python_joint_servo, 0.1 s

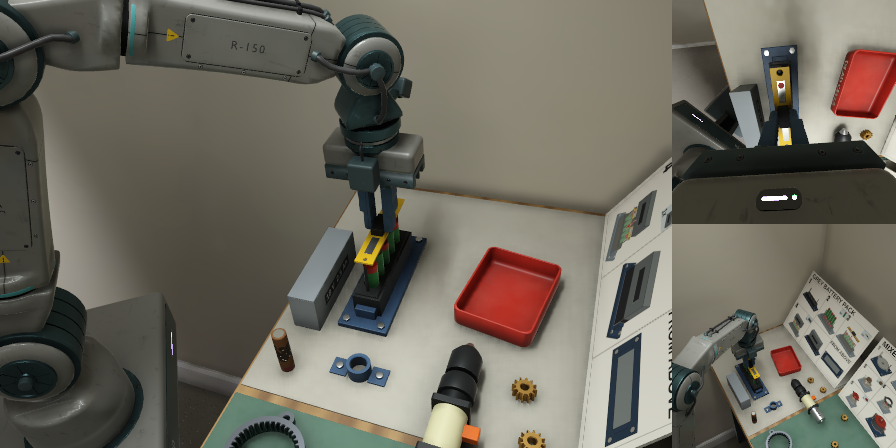R joints -1 12 2 100 -1 68 -52, 516 17 114, 0 0 -100, 81 -58 0, 15. Torso joints 404. Camera 385 -561 604, 10 77 -63, 97 -23 -13
arm.servo_j([-0.012, 0.215, 0.033, 1.746, -0.012, 1.182, -0.902])
arm.gripper.move(0.015)
torso.move(0.404)

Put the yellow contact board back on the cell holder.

arm.servo_j([-0.013, 0.216, 0.033, 1.751, -0.012, 1.176, -0.901])
arm.gripper.move(0.011)
